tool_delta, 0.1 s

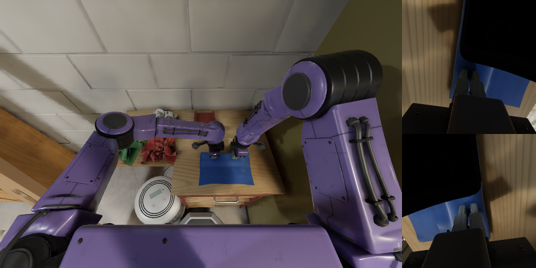R 179 643 321, -5 100 0, 0 0 100, 8. L 67 642 321, 6 100 0, 0 0 -100, 8. Base. Head 0 54. Camera 1530, 0 81 58, 100 0 0

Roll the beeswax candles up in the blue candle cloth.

R500491501500500500501 L500509501500500500501 B500500500 E500499
